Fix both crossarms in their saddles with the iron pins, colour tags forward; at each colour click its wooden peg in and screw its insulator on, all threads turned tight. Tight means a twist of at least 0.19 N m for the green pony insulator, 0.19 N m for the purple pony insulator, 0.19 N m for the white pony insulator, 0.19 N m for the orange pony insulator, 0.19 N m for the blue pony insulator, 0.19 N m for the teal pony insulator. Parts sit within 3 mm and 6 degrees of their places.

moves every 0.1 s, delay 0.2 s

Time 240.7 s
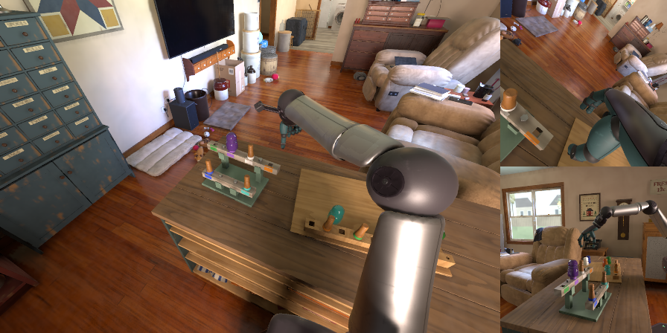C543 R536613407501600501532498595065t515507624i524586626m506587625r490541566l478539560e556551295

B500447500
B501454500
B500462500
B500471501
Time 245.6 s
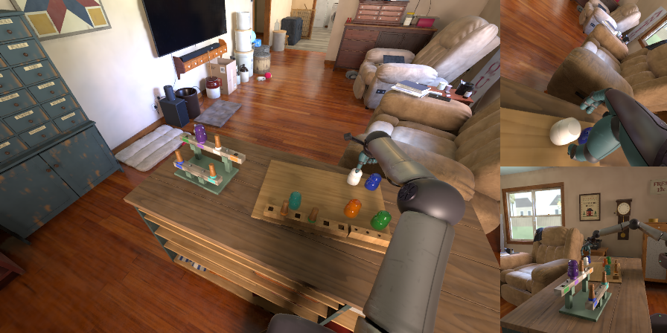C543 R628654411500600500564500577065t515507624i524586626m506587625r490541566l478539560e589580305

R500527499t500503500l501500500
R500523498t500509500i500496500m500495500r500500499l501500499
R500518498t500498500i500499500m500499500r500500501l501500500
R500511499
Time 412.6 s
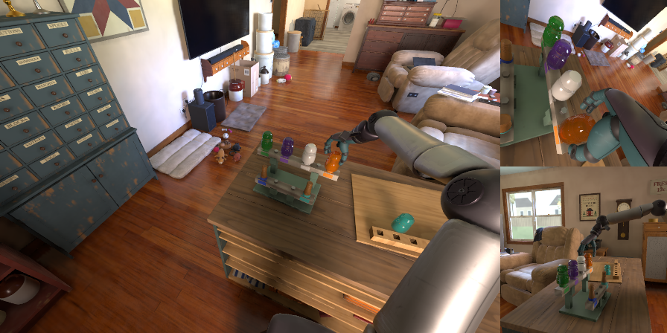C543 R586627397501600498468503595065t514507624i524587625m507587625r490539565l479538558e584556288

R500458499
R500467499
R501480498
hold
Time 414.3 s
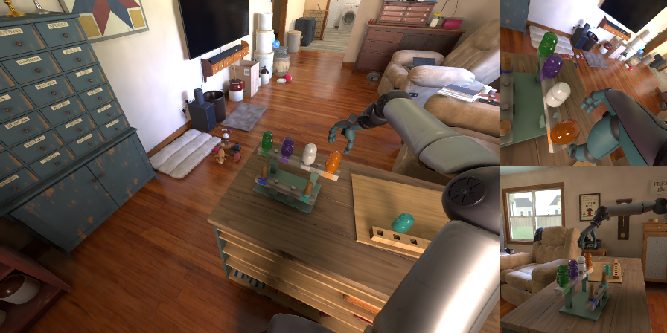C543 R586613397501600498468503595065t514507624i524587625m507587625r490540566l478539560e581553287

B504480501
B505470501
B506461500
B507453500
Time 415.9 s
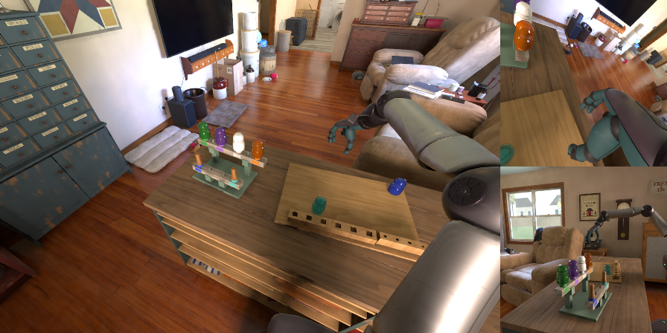C543 R586613397501600498468503595065t514507624i524587625m507587625r490540566l478539560e578553287

B506463500
R498499499 B505471500
B503480500
B501490500
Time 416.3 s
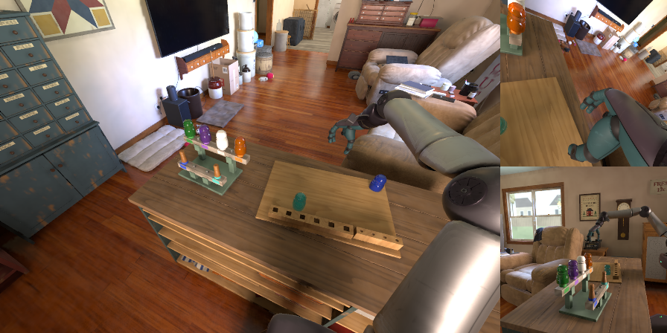C543 R586613397501600498468502595065t514507624i524587625m507587625r490540566l478539560e579553287

hold
hold
hold
hold
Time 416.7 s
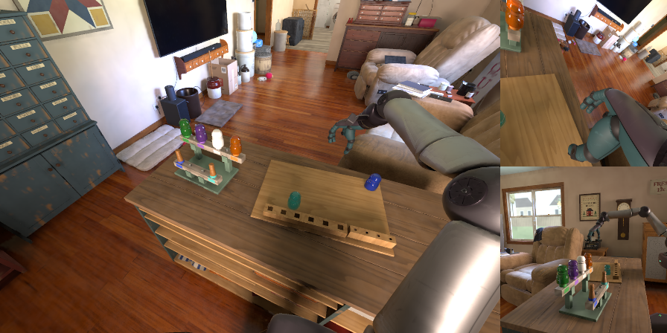C543 R586613397501600498468503595065t514507624i524587625m507587625r490540566l478539560e581553286

R503500499500501500500
R511506500500505500500
R523513501501511500500
R536522502501517500500
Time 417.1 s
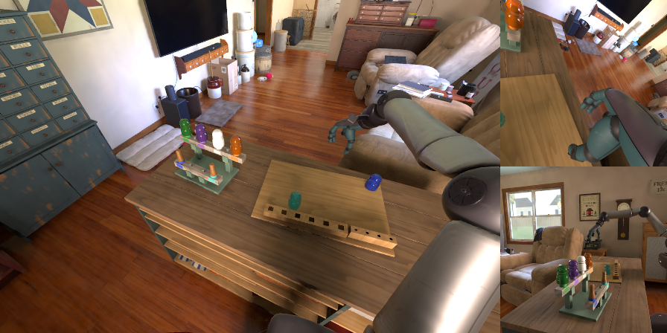C543 R587613397501600498468503595065t514507624i524587625m507587625r490540566l478539560e581553287

R545527503501522500500
R550530503501524500500
R552531503501525500500
R552531503501525499500
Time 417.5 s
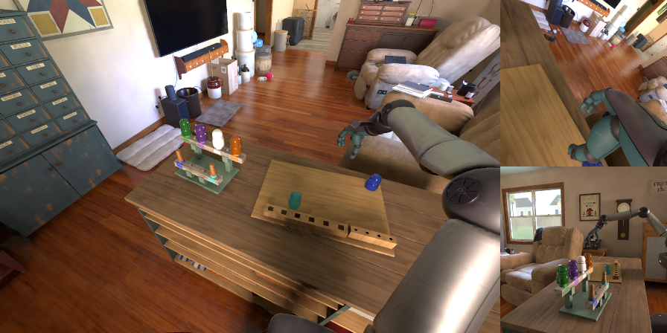C543 R598620398501600498487502599065t514507624i524587625m507587625r490540566l478539560e582555287

R552531503501525499500
R552531504501525499500
R552531504501525500500
R552532504501525500500
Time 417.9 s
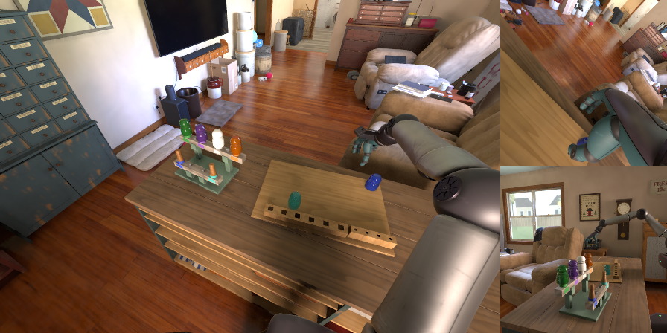C543 R615631400500600499516501599065t514507624i524587625m507587625r490540566l478539560e584558291

R552532504501525499500
R551533504501525499500
R550534504501524499500
R544532503501521499500
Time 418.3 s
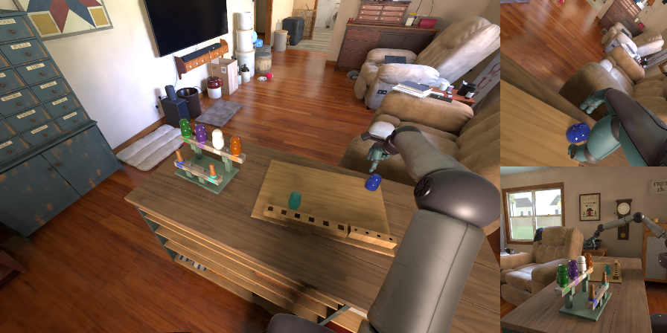C543 R632642401500600499543501590065t514507624i524587625m507587625r490540566l478539560e585565297

R534529502501516500500
R521519500500510500500
R510510499500505500500
hold
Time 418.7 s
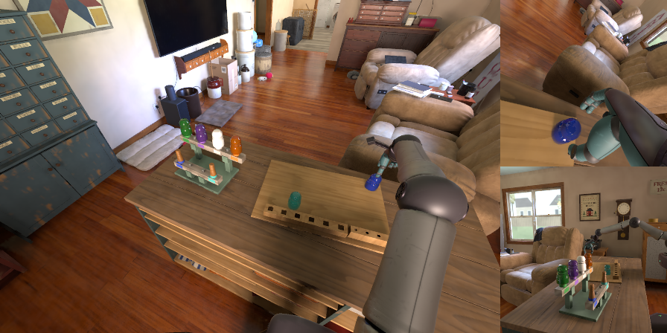C543 R646652402500600500562500578065t514507624i524587625m507587625r490540566l478539560e586576305

hold
hold
R500509499
R499518499t501501500
R499526499t501507500i500497500m500497500r500500499l501500499
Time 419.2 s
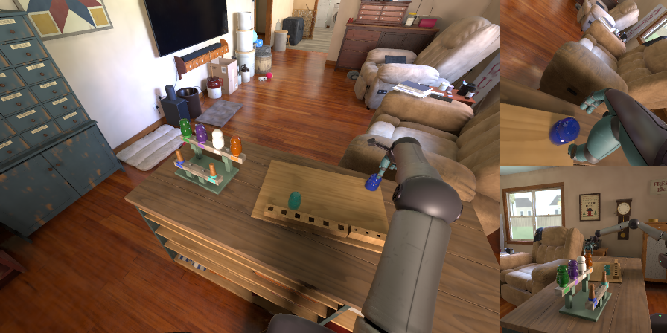C543 R648654402500600500564500576065t514507624i524587625m507587625r490540566l478539560e587579306

R499527499t500503500r499500500l501500500
R499523499t500508500i500496500m500496500r500500499l501500499
R499518499t500499500i500499500m500499500r500500501l500500501
R499511499t500498500
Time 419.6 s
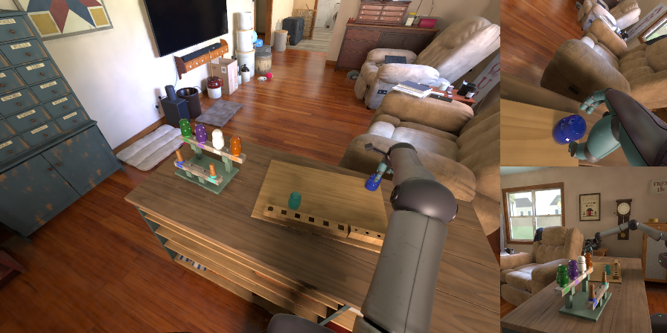C543 R648661402500600500564500576059t515511624i523584625m507585625r490540566l479539559e587582307

Ri500501500
R500501499
Rt500507500i500494500m500494500
Rt500513500i500488500m500488500
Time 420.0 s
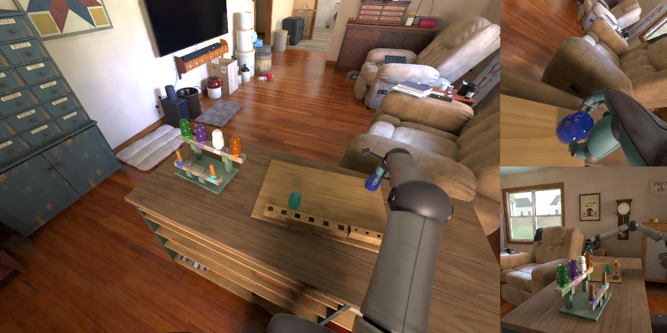C543 R647666402500600500564500576058t515511624i523583625m507584625r490540567l479539560e588584308

Ri500488500m500488500r500500499
Rt500504500i500498500m500498500l500500499
Rt502520496i499492499m499494498r500500497l500500498
Rt504536489i498485496m499486495r500500497l501500497
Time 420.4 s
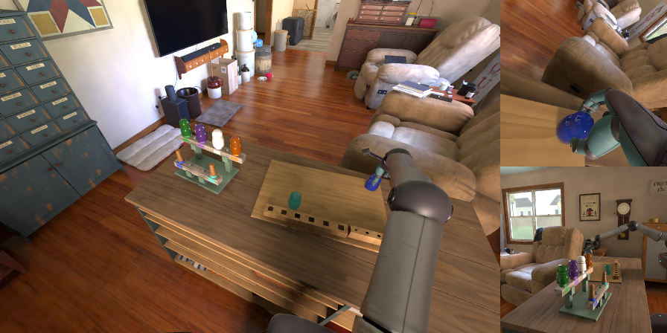C543 R648666402500600500564500576043t515517624i524576626m507575625r490540567l479539560e588584308

Rt505543484i498479495m499481493r500500497
Rt504540484i498478494r500500497l501501497
Rt505542483i498475493m500478492r500500497
Rt504541484r500500497l501500498
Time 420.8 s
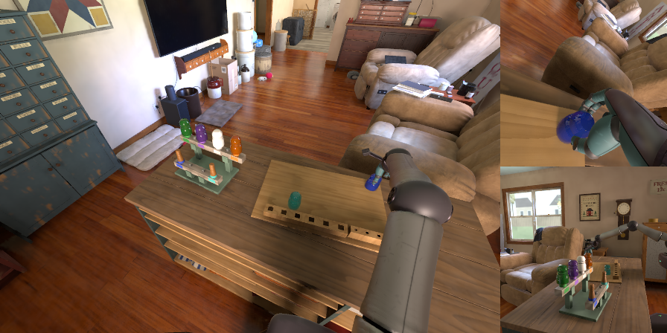C543 R648666402500600500564500576040t515521624i524576625m506575625r490540563l479539557e588584308

Rt504538486i498477494m500480493r500500497l500500498
Rt504535488i497479495m499482494l500500498
Rt504531490i497482496m499484495r500501497l500500498
Rt504528492i497484497m499486496l500501498
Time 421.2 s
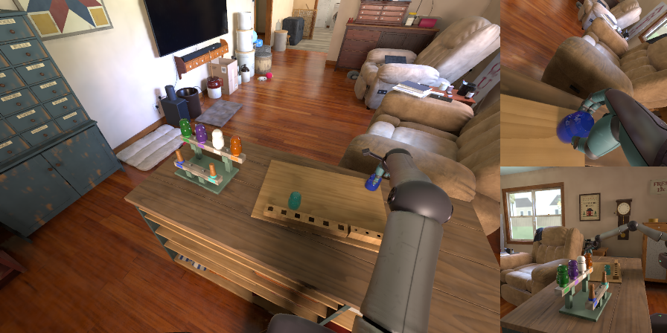C543 R648666402500600500564500576040t514520624i525575625m507575625r490540560l479540555e588584308

Rt503526493i498484497m500487497
R500498499t503525493i499485497m500488497r500501499
Rl500501499
Rr499501499
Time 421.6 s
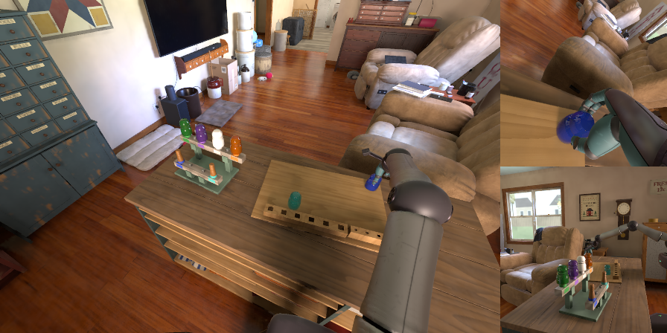C543 R648666402500600500564500576040t515520624i523576625m506575625r490541557l478541552e588584308

Rt502528493i498483497m500487496r499501499
Rt503530491i498482496m500486495
Rr500501499
Ri498483496
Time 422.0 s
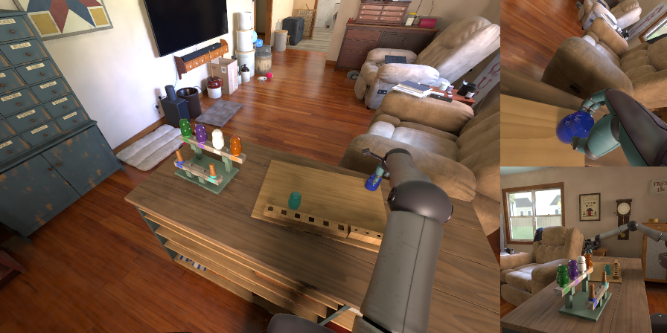C543 R648666402500600500564500576040t515520624i524575626m506575625r490542556l478542551e588584308

R499490499m500486496
R499474499
R499455499
R500439499
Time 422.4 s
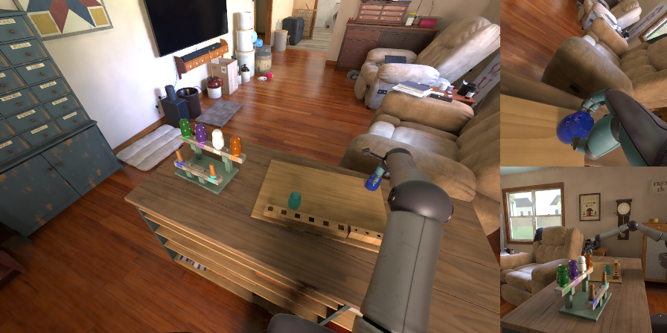C543 R647665402500600500564500576040t515520624i524575626m506575625r490543556l478542551e588584308

R500431499
R500427499
R500426499
R500426498
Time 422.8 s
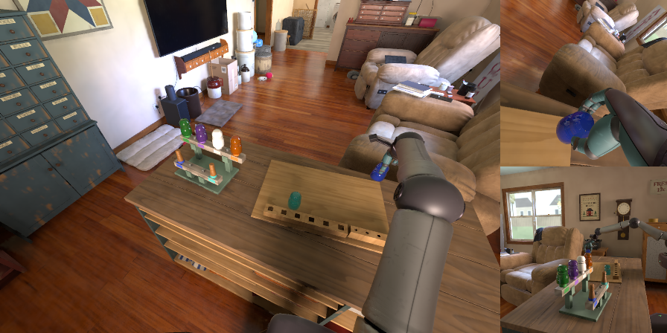C543 R647646402500600500564500576040t515520624i524575626m507575625r490543556l478542551e586577305

R500426498
R500426498
R500432499
R499445498
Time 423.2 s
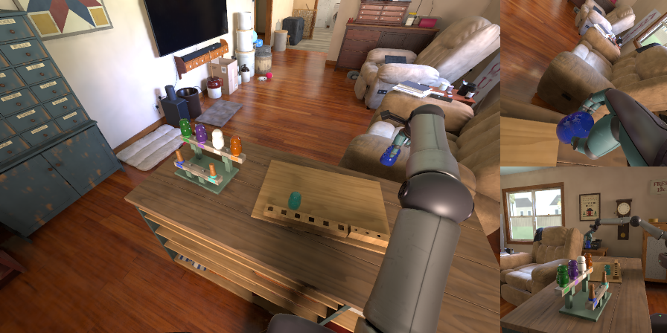C543 R647622402500600500564500576040t515520624i524575626m507575625r490543556l478542551e585574303

R499464497501500499500
hold
hold
hold
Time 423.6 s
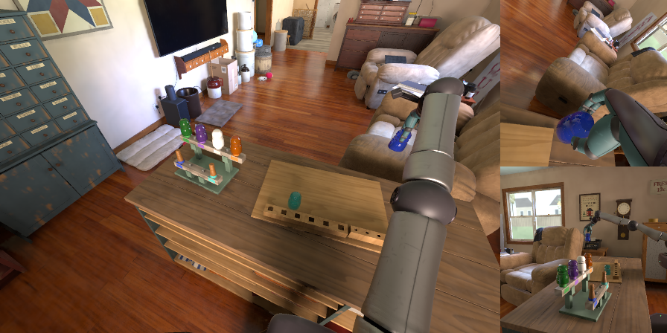C543 R648606402500600500564500576040t515520624i524575626m507575625r490543556l478542551e588583307

R499498497500500500500
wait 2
R493500497500497500500
R485502495500493500500
R476503493500489500500
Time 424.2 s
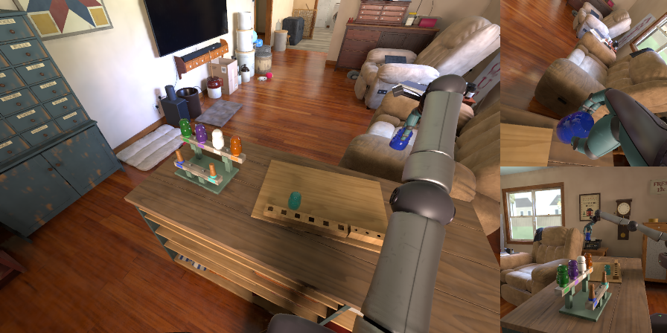C543 R648604402501600500564499576040t515520624i524575626m507575625r490543556l478542551e589584308

R467505490500484500500
R461508490500480500500
R456509489500477500500
R454509489500476500500
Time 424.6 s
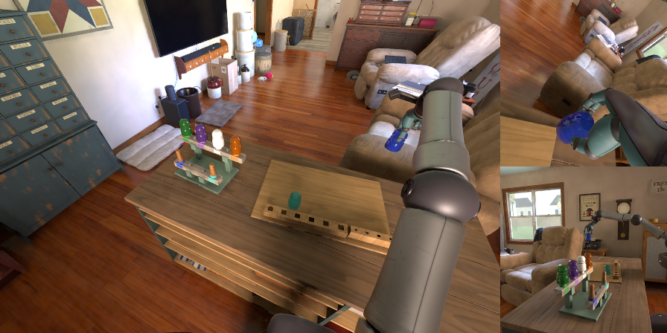C543 R642606401501600500556500583040t515520624i524575626m507575625r490543556l478542551e584569301

R454508488500476500500
R454508489500476501500
R454508489500475501500
R454508489500475501500
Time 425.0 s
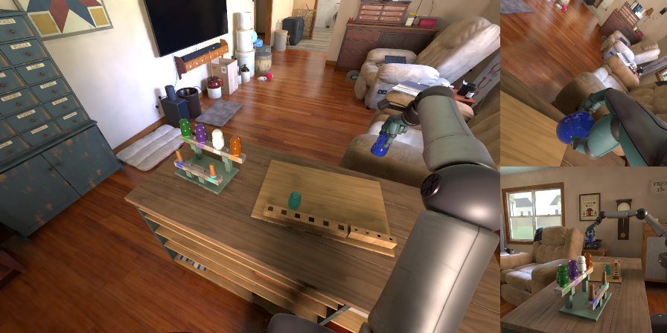C543 R627609398501600500532500595040t515520624i524575626m507575625r490543556l478542551e580557292

R454508489500476500500
R454508489500476500500
R454508489500476500500
R454509489500476501500
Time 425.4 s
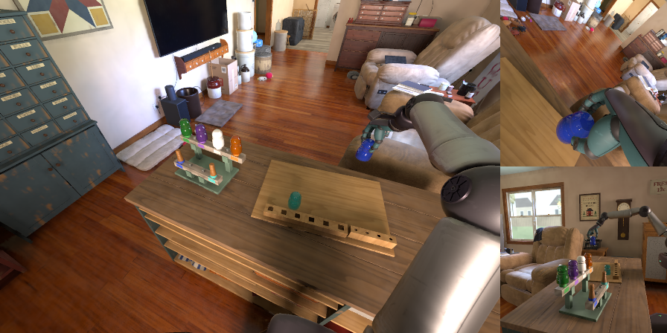C543 R612612395500600500505500600040t515520624i524575626m507575625r490543556l478542551e580552286

R455508489500476501500
R454508489500476501500
R455508489500475500500
R455509489500475500500t505530491
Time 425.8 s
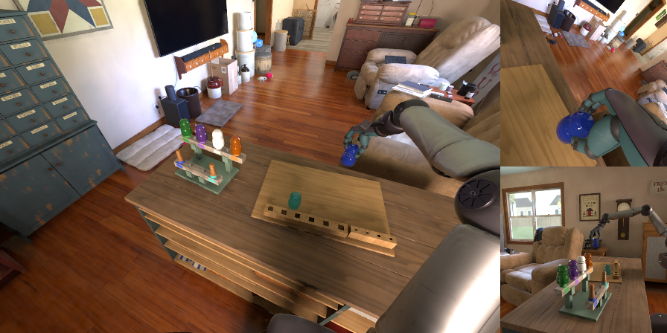C543 R597616392500600500478500597040t515520624i524575626m507575625r490543556l478542551e581550282

R455509489500476501500
R454509489499476501500
R454509489500476501500
R455508490500476500500
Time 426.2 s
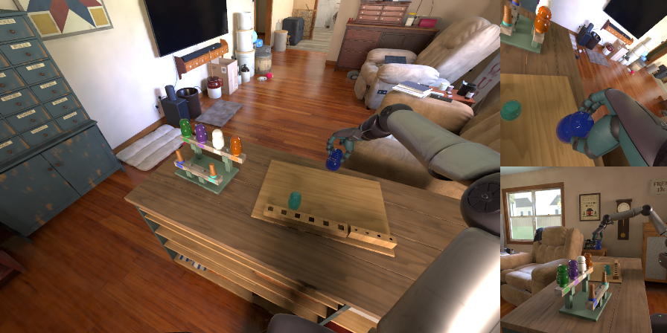C543 R582619389500600500451500587040t516520624i524575626m507574625r490543556l478542551e582550281

R460507491500479500500
R468505492500483500500
R480503494500489501500t502530491
hold
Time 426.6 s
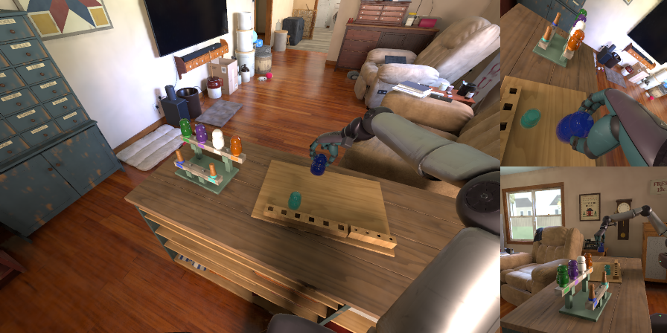C543 R567622387500600500430500571040t517520624i524575626m507574625r490543556l478542551e582552283

hold
R501498499500500500500
R501498499
hold
